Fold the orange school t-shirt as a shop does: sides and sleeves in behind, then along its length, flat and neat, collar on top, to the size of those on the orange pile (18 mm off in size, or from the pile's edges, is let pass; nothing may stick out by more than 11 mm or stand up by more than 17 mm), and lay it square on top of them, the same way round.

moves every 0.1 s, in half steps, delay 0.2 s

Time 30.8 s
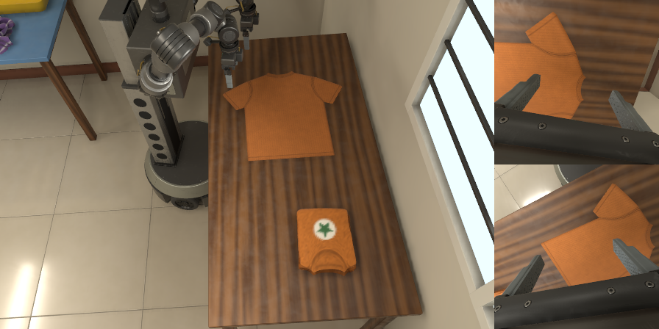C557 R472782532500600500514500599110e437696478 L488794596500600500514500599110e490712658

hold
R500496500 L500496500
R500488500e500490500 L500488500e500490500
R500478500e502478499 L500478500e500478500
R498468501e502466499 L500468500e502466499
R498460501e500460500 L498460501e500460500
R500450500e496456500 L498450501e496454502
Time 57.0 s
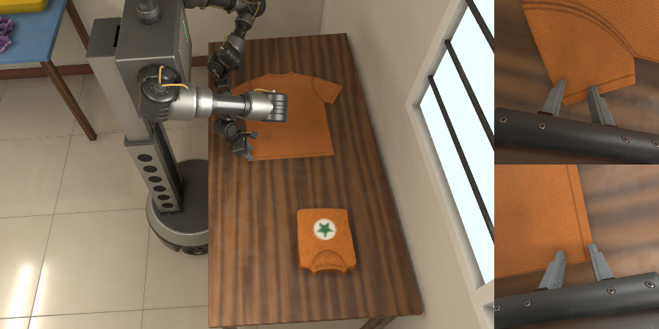C557 R488855488542591502505500400037e508758471 L463856572517598500505500400037e491768618

hold
hold
hold
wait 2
R500506500500500500496 L500506500502500499496
R500504500500500500490 L500506500502500499490
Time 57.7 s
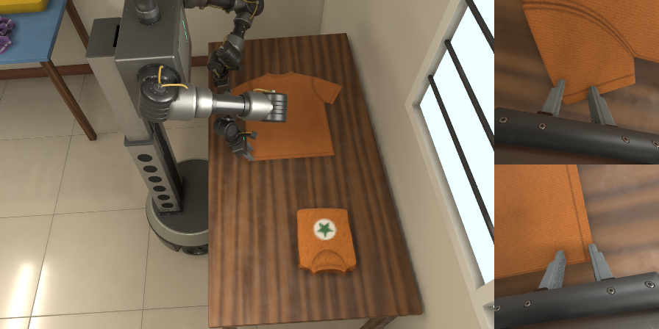C557 R488855488543590502505500400037e508758471 L463856572518598500505499400037e489769620

hold
L501506502501500502500
hold
R501504502501500502495 L501506502500500500495
hold
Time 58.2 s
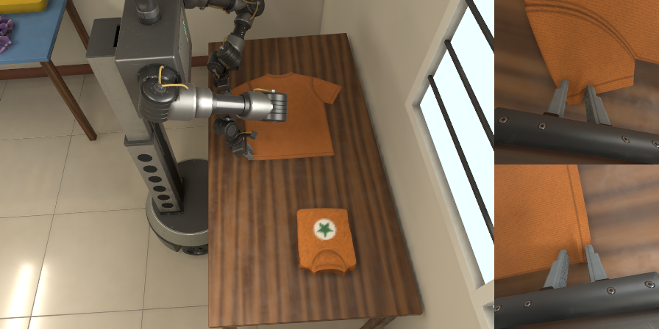C557 R488855488543590502505500400027e508759471 L463856572517599500505500400027e490769619

R500504500500500500495 L501506502502500499495
hold
hold
R498504501501500502495 L501506502501500502495
hold
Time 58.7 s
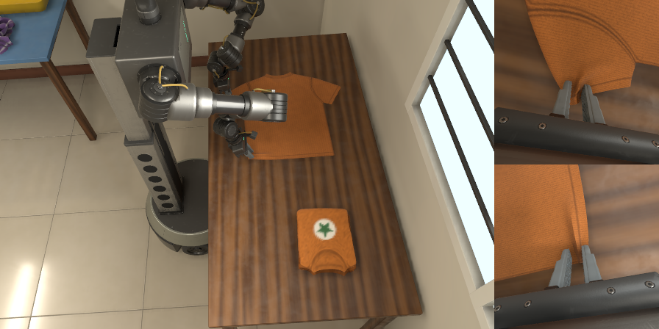C557 R488855488543590502505499400018e508758471 L463856572518598500505500400018e490769619

hold
hold
R500504500500500500496 L501504502502500499496
hold
hold
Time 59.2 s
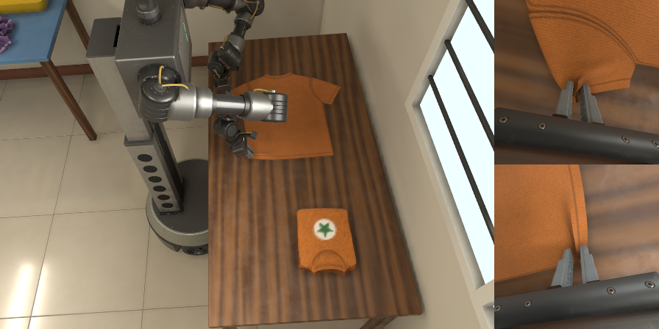C557 R488855488542591502505500400009e508758471 L463856572517599500505500400008e490769619

hold
R501504502500500500495 L501506502500500500495
hold
hold
hold
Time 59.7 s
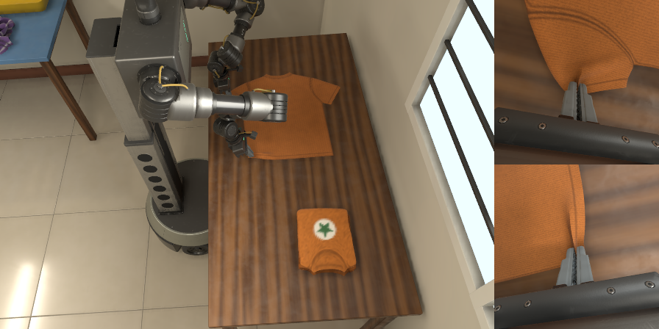C557 R488855488543590502506500400004e508758471 L463856572517598500505500400003e490769619

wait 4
R501498502501500502500 L503494501
R503492501502500504500 L507482501
R504488500501500506500 L512474501501500502500
R504486500501502506500 L513470499502500504500
R506486499499502507500 L513470501
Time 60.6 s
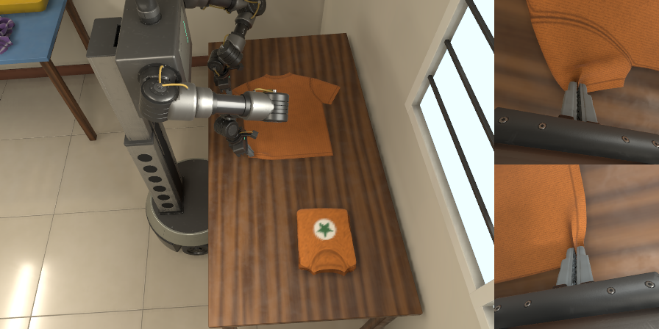C557 R489854489541591502506500400004e509757470 L464854572517599500505500400003e491767618

R506486499499500507500 L516470502500500504500
R509486500500500509500 L522468501
R510486502499500512500e513480457 L526466499500500504500
R512484501499500513500e513482446 L529466500501500506500
R514484498499500513500e511482442 L530466499499500507500
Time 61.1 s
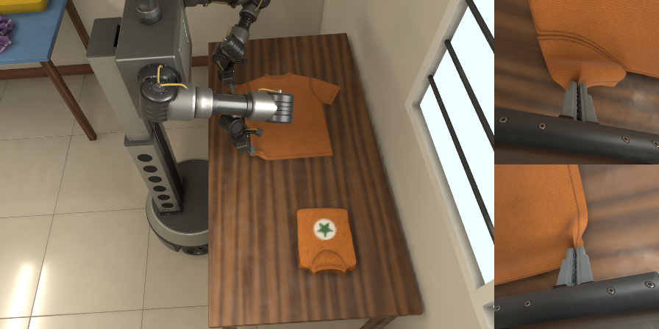C557 R490851489535593502505500400004e512751464 L468846572514599501505500400003e496759617

R515486500500500515500e508484444 L535466500499500507500
R517486503499500518500e506484445 L539468500499500507500
R519486503499500518500e503490444 L543472503500500509500
R520488500500500520500 L547474503500500509500
R520490500499500522500 L550476499498500510500
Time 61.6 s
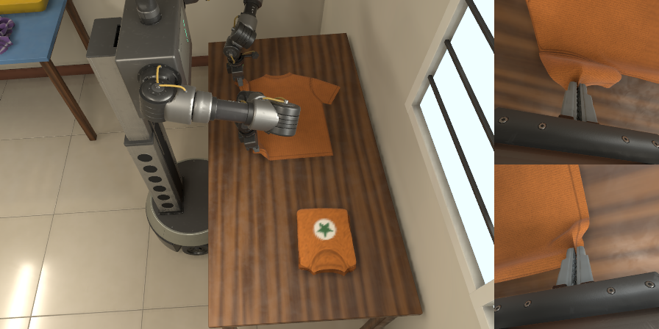C557 R494847489522598501505499400004e515747450 L477837572508600500505500400003e499746622

R522490501499500522500 L553480500499500512500
R523492503499500522500 L554486502500500511500
R522494501500500524500 L555490501500500511500e506472499
R522498501500500524500 L557496501498500510500
R524500500498500525500 L559500500498500510500
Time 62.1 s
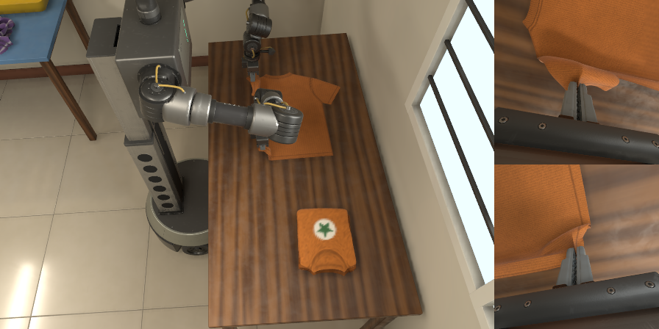C557 R500844489500600500505500400004e516742441 L492831573497600500505500400003e498737627

R524500500498500525500 L555506501500500511500
R523502503499500522500 L552512503500500511500
R521504502498500521500 L551516501500500509500
R518506501498500521500 L547520501499500507500
R518508501498500521500 L544522500499500507500
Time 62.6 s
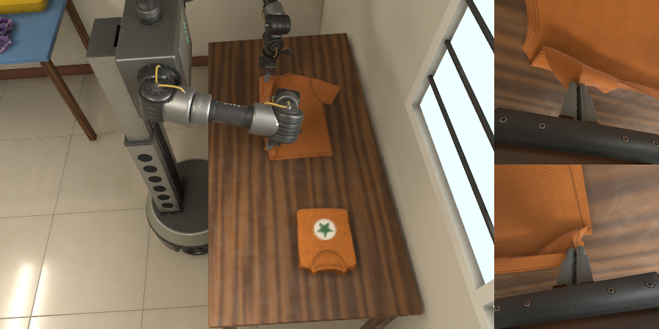C557 R506844490478598499505500400004e516741440 L507832573487599499505500400003e500734625

R517510499499500518500 L540524502499500507500
R515512500498500514500 L538526501501500506500
R513512501499500513500 L533530501501500506500
R512512501499500512500 L529530500500500504500
R511510500499500512500 L527528501500500504500
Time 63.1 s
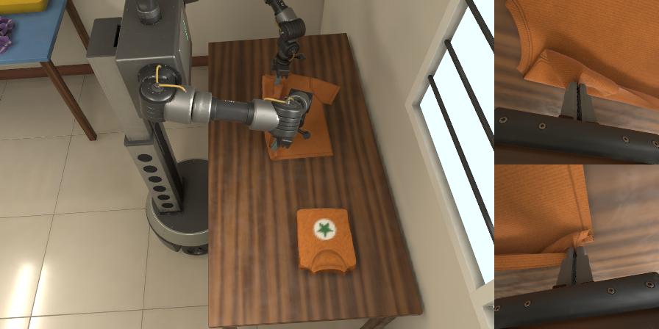C557 R511847490462592498505500400004e516743447 L518839573480598499505500400003e503738617

R509510500500500509500 L522528501
R507510501499500507500 L518528501501500502500
R506510499499500507500 L516526502501500502500
R504508500501500506500 L514522498501500502500
R504508498500500504500 L511522500501500502500
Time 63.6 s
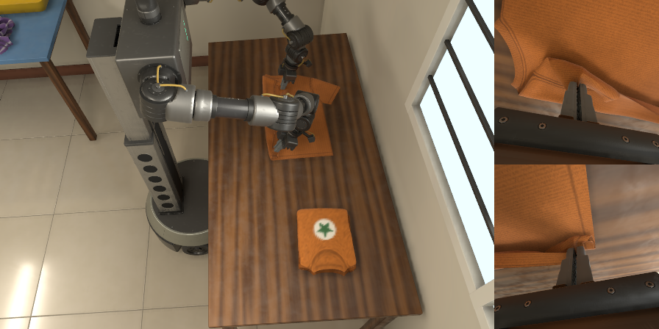C557 R513849490454589497505500400004e515747455 L524846574476597499505500400003e505743609

R504508500 L508518499
L504510500
L501504502500500500500
hold
hold
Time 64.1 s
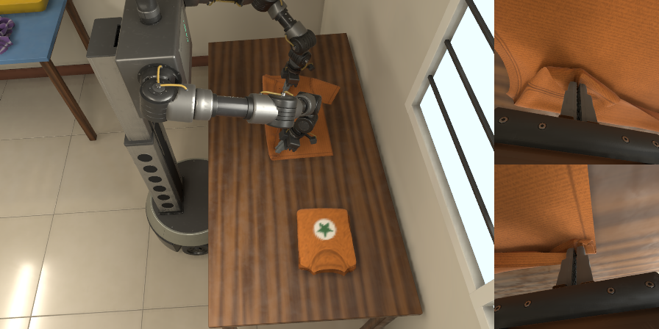C557 R515851490451587497505500400004e514749460 L527851573475597499505500400003e506746604

R500500500501500502500
hold
hold
hold
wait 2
L500498500
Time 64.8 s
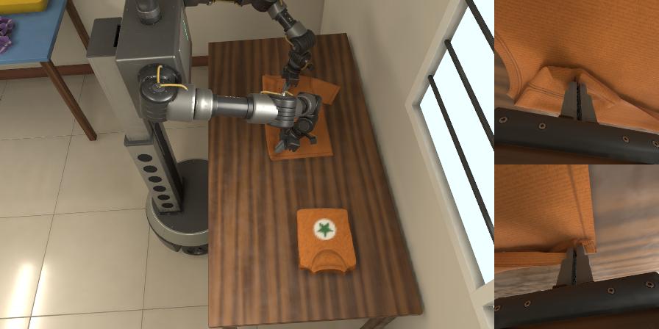C557 R515851490450587498505500400004e514749460 L527851573475597499505500400003e506747604

R497498499 L497486499499500503500
R497496499 L496474500501500506500
L493466499499500507500
R499496498499500503500 L490464498500500509500
R497494499 L487466499500500511500
R498494501 L485466500500500511500
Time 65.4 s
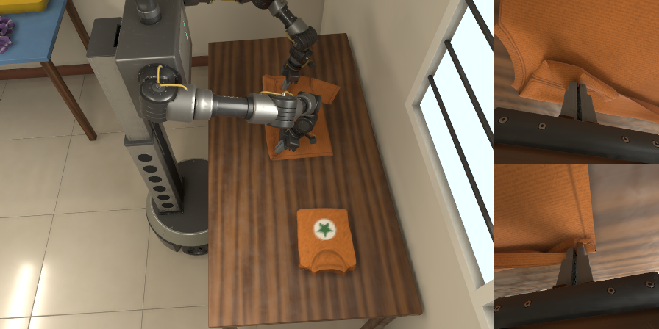C557 R514851490450587498505500400004e514749459 L526846573471596498505500400003e506744604

R498494501 L482468499499500512500
R496496500499500503500 L479474498499500512500e505482498
R496498500 L479480498499500512500e505484496
R496498500501500502500 L480488500500500509500e502488499
R496498500501500502500 L482494499500500509500e502492495
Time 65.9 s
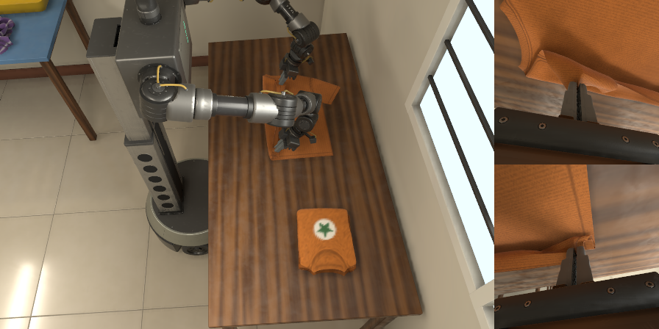C557 R514849490449586497505500400004e514748460 L522838573462593498505500400003e507739605

R497500499499500503500 L484500498500500509500e502498490
R496502500499500503500 L486504498499500507500e501502493
L487508499500500504500
R496500500501500502500 L491510500500500504500
L494510501
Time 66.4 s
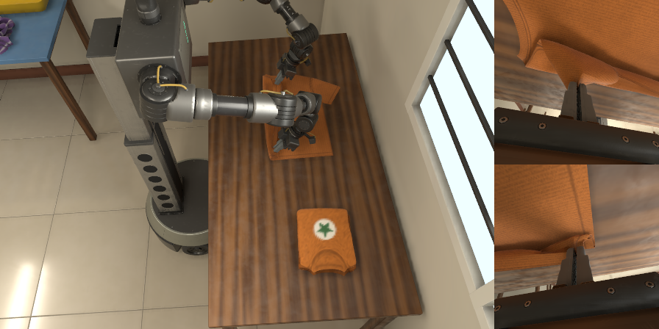C557 R513849490447585497505500400004e514749461 L517837573455589498505500400003e508738603

L497506499
hold
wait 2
R498500501 L498500501
R496500500 L496500500 B502500500
R491500500 L491500500 B504500500
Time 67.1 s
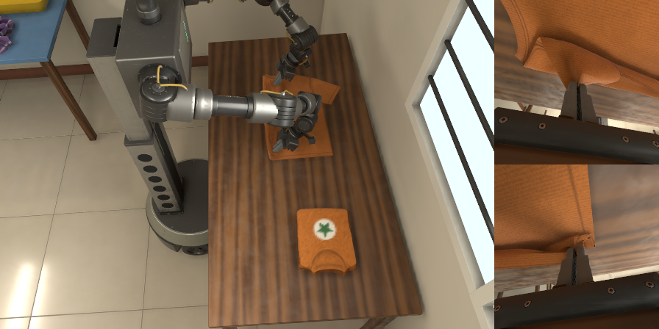C557 R512849490446584497505500400004e514749460 L516839573453588498505500400003e508739602

R488500499 L488500499 B505500500
R486502498 L487502499 B507500500
R481500497 L480500500 B510500500
R478500499 L478500499 B511500500
R476500500 L475500498 B512500500
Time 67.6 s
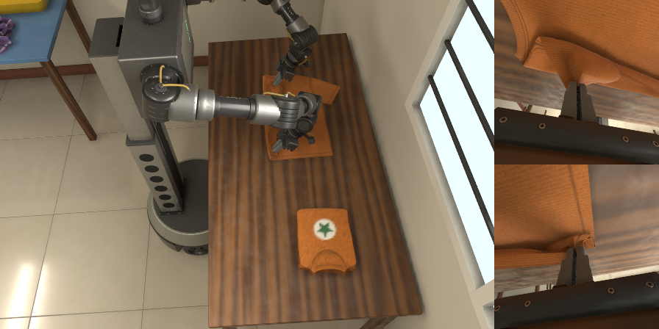C557 R512849490446584497505500400004e516749458 L515839573453588498505500400003e510739604

R473500499 L473500499 B514500500
R471498498 L469498499 B515500500
R469500499 L469500499 B515500500
R469500499 L469500499 B516500500
R467500499 L467500499 B516500500
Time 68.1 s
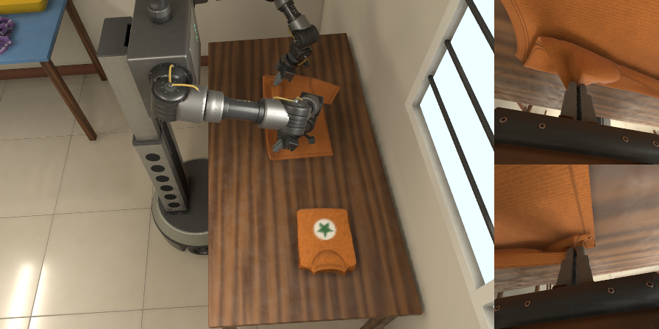C557 R512849490446584497505500400004e523749453 L515839573453588498505500400003e515740610

R468500497499500503500 L469500499 B515500501
R466500498 L468500497 B515500501
R469498499 L469500499 B515500500
R473500499 L471500500 B514500500
R475500498 L475498498 B513500500
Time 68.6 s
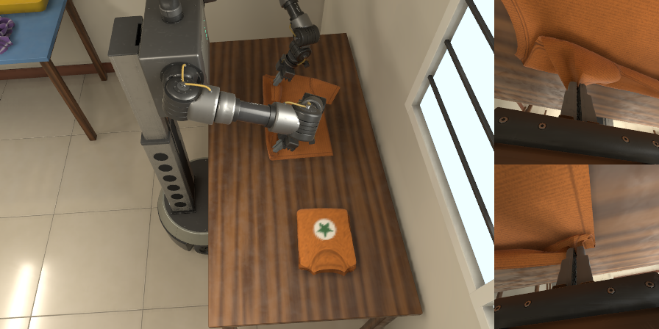C557 R512849490445584497506500400004e531751449 L515839573453588498505500400003e521741616

R478500499 L479498498 B511500500
R479498498 L479500498 B509500500
R484498498 L484500498 B507500500
R488498499 L488498499 B506500500
R493500499 L493498499 B504500500
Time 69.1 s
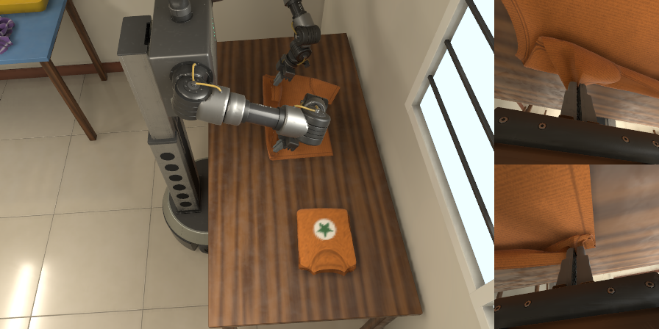C557 R512850490445584497506500400004e537753446 L515839573453588497505500400003e526742619

L496500500
R498500501
hold
hold
hold
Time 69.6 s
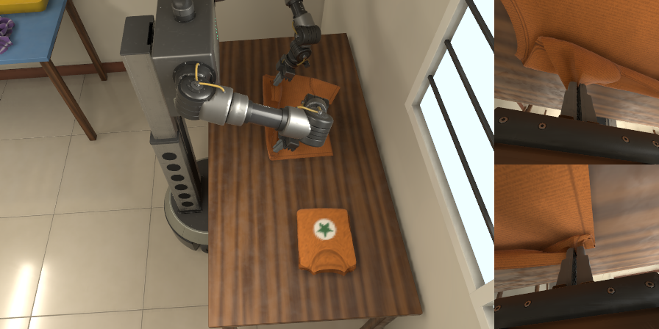C557 R512849490445584497506500400004e539753445 L515839573453588497505500400003e527742620

hold
R500498500 L496488500
L491474500
R497494499 L488466499
R497494499 L486464498
